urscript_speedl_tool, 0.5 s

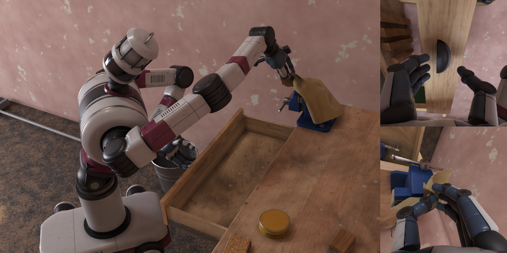R 285 906 1552, 45 83 34, -5 -35 93, 1, tips 0 -22 142, 23 -12 140, 0 -3 144, -23 -12 140. L -108 1191 1436, 86 1 -52, 0 -100 -1, 55, tips 0 37 145, 23 -36 146, 0 -35 146, -23 -36 147. Camera 1240, -6 59 81, 100 10 0

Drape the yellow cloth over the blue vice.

speedl(in_tool([0.029, -0.002, 0.025, 0.05, 0.06, 0.00]), a=5) # right
rq_move(255) # right
set_thumb([0.000, 0.000, 0.000]) # right
set_index([0.000, 0.000, 0.000]) # right
set_middle([0.000, 0.000, 0.000]) # right
set_ring([0.000, 0.000, 0.000]) # right
speedl(in_tool([0.000, 0.000, 0.000, 0.00, 0.00, 0.00]), a=5) # left
rq_move(142) # left
set_thumb([0.000, 0.000, 0.000]) # left
set_index([0.000, 0.000, 0.000]) # left
set_middle([0.000, 0.000, 0.000]) # left
set_ring([0.000, 0.000, 0.000]) # left
